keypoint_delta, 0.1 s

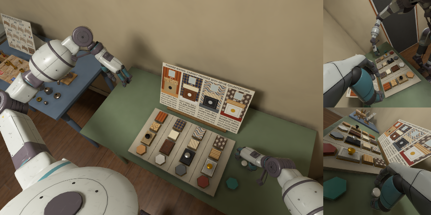R 304 1112 314, 0 100 0, -51 0 86, 46, tips 21 25 154, 33 91 155, 9 92 154. L -303 735 634, 0 100 0, -90 0 43, 46, tips 21 -24 153, 33 -91 155, 9 -91 154. Base. Camera 1143, -11 84 53, 99 13 0

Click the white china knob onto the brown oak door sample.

R500501500495500509505500491t500507500i500494500m500495500 L500500500496500502504500498t500501500i500499500m500500500 B500500500
